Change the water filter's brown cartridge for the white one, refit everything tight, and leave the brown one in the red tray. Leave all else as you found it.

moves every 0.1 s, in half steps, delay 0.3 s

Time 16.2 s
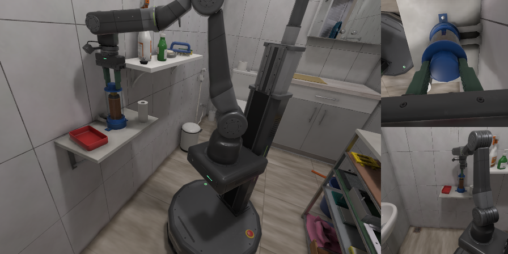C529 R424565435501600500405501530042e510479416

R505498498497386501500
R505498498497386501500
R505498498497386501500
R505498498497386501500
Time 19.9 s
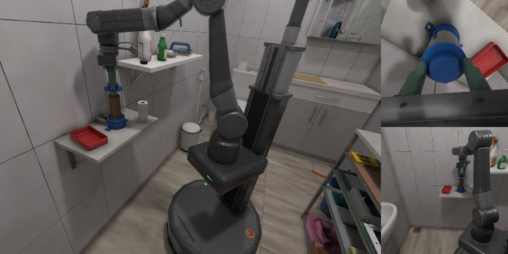C529 R424564435500600500519500402056e511478416

R500498500500614500500
R503498499500612500500
R503498499500612500500
R503498499500614500500
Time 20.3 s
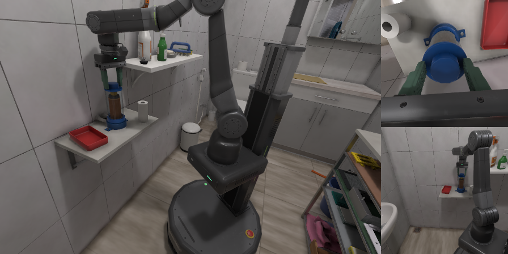C529 R424564435500600500440500420056e511478416

R503498499500614500500
R503500499500614500500
R503498499500614500500
R503498499500610500500
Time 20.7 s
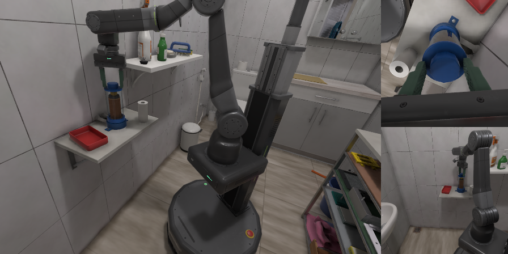C529 R424564435500600500400500491056e511478416

R503498499500600500500
R503500499500584500500
R501498498500550500500
R501498498500518500500
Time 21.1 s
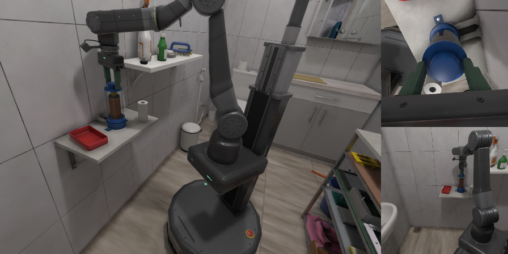C529 R424564435500600500426500568056e511478416

hold
R502500501500500500476
hold
R503498499
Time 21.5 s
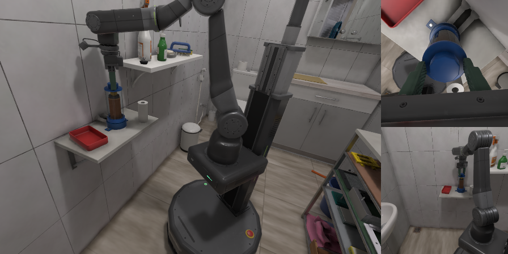C529 R424564435500600500459500591056e511478416

hold
hold
hold
hold
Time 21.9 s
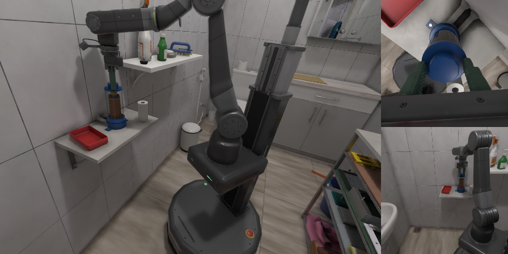C529 R424564435500600500459500591045e511478416

hold
R503498499500466500500
R503498499500430500500
R503498499500406500500
R503498499500394500500
R503498499500388500500
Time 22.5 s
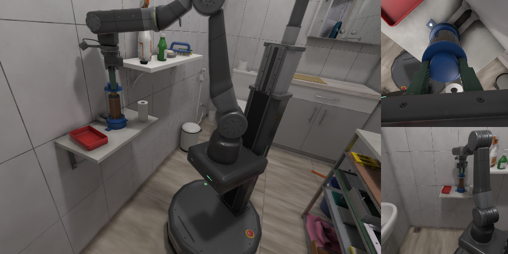C529 R424564435500600500451500587042e511478416

R503498499499386502500
R503498499499386502500
R503498499499386502500
R504498497499386502500
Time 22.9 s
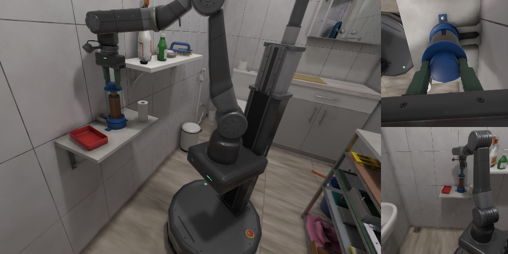C529 R424564435500600500405500530042e511479416

R504498497499388502500
R505498498499388502500
R505498498499386502500
R504498500497386501500
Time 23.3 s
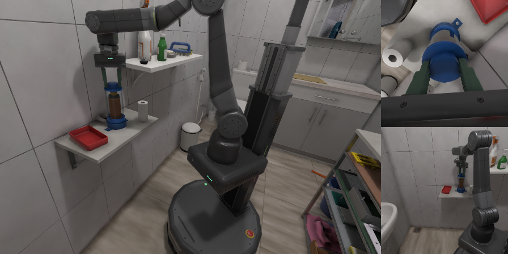C529 R424564435500600500414500449042e511479416

R504498500497386501500
R504498500497386501500
R504498500498388499500
R504498500498388499500
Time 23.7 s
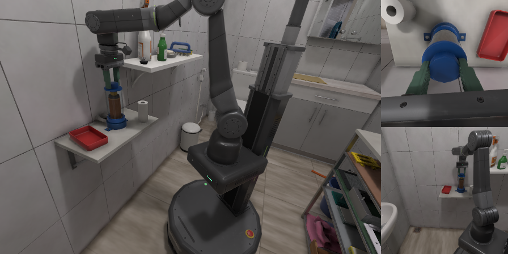C529 R424564435500600501481501402042e511478416

R504498500498386499500
R504498500498386499500
R504498500498388499500
R504498500498388499500
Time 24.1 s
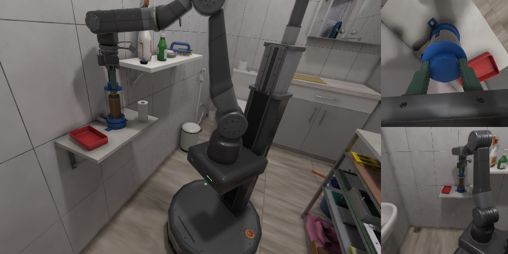C529 R424564435500600501560501420042e511478416

R504498500498388499500
R504498500498398499500
R504498502500416500514
R504498502500450500500
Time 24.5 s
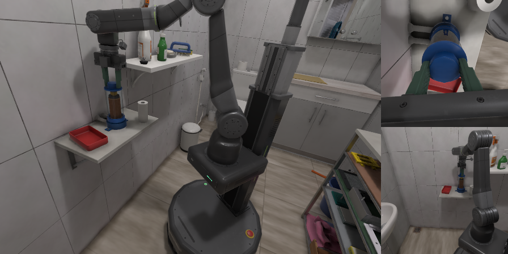C529 R424564435499600500600501491042e511478416

hold
hold
hold
hold
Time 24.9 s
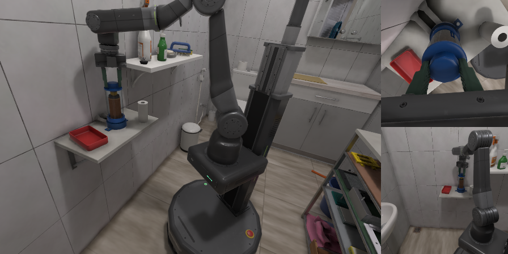C529 R424564435499600500588501548042e511478416

hold
hold
R501498498500534500500
R501498498501570498500
R501498498501594498500
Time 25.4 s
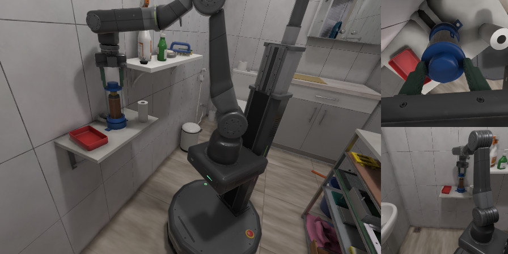C529 R424564435499600500587500549056e511478416

R503500499500606500500
R503500499500612500500
R503498499500614500500
R503498499500614500500
